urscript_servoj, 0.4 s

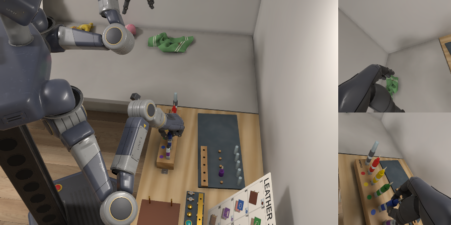R joints 72 62 -89 128 43 -79 42, 414 -202 118, 0 0 -100, 99 15 0, 5, tips 17 32 124, 16 60 126, 6 45 63, -10 43 56, -22 42 51. L joints -32 100 49 98 -70 -112 -56, 478 262 382, 0 0 -100, -100 0 0, 96, tips 15 12 123, 21 -106 124, 4 -106 125, -13 -107 122, -28 -104 102. Torso joints 510. Base. Camera 97 -908 1041, 28 63 -72, 91 -40 0
servoj([1.2648, 1.0839, -1.5545, 2.2333, 0.7517, -1.3860, 0.7245]) # right
rq_move(241) # right
set_thumb([0.017, 0.032, 0.124]) # right
set_index([0.016, 0.060, 0.126]) # right
set_middle([0.006, 0.045, 0.063]) # right
set_ring([-0.010, 0.043, 0.056]) # right
set_little([-0.022, 0.042, 0.051]) # right
servoj([-0.5580, 1.7488, 0.8546, 1.7125, -1.2265, -1.9628, -0.9809]) # left
rq_move(0) # left
set_thumb([0.015, 0.012, 0.123]) # left
set_index([0.021, -0.106, 0.124]) # left
set_middle([0.004, -0.106, 0.125]) # left
set_ring([-0.013, -0.107, 0.122]) # left
set_little([-0.028, -0.104, 0.102]) # left
set_torso([0.510])
set_base([0.000, 0.000, 0.0000])

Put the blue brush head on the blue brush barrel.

servoj([1.2680, 1.0755, -1.5689, 2.2292, 0.7375, -1.3770, 0.7231]) # right
rq_move(255) # right
set_thumb([0.017, 0.038, 0.122]) # right
set_index([0.017, 0.053, 0.123]) # right
set_ring([-0.010, 0.042, 0.056]) # right
set_little([-0.021, 0.041, 0.052]) # right
